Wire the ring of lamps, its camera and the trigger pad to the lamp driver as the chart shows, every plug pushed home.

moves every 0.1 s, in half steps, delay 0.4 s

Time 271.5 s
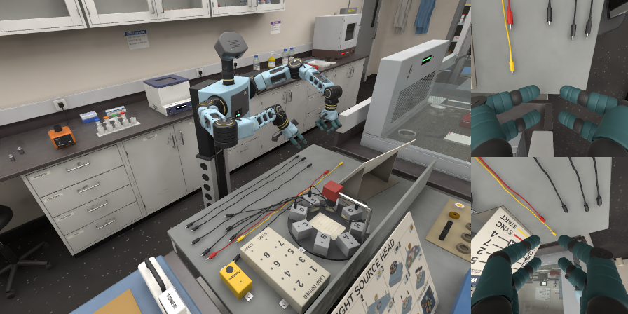C531 R570640509562578511481500598024t519480631i519520631m481520631r481480631e483593447 L617648549500600500434500575022t519519609i519481609m481481609r481519609e582575616

B489467500
B493479500
hold
hold
hold
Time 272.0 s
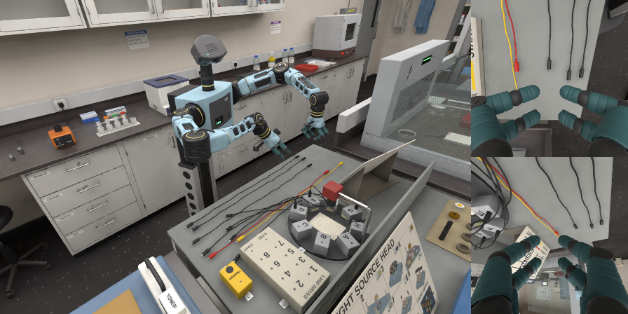C531 R547640488562577512481500598024t519480631i519520631m481520631r481480631e461593427 L594648529500600500434500575022t519519609i519481609m481481609r481519609e560575596

hold
hold
hold
hold
hold
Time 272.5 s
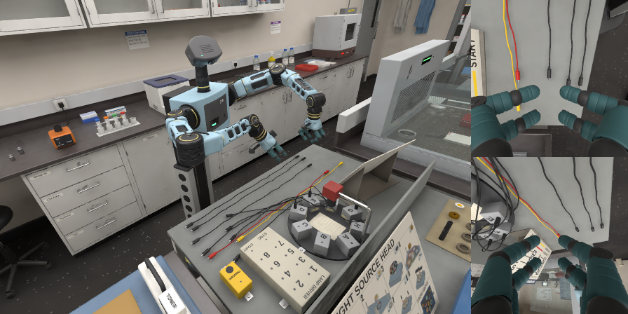C531 R545641486562578511481501598024t519480631i519520631m481520631r481480631e457593424 L591649526499600500434500575022t519519609i519481609m481481609r481519609e556576592

hold
hold
hold
hold
R478500486 L506528513e502508499
